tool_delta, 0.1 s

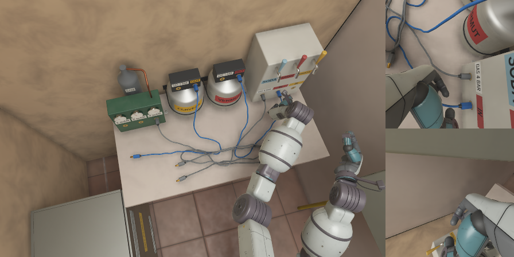R 576 886 338, -10 -25 96, 63 73 26, 17, tips 24 32 133, 25 85 136, 9 54 93. L 444 1145 592, 41 51 75, 57 -79 22, 17, tips 24 -32 133, 25 -84 135, 9 -55 93. Base. Camera 1243, 0 93 37, 100 0 0

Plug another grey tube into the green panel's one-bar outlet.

R500498500500500500501t500500500i500500500m500500499 L498494479492493517501t500500500i500500500m500500500 B500500500
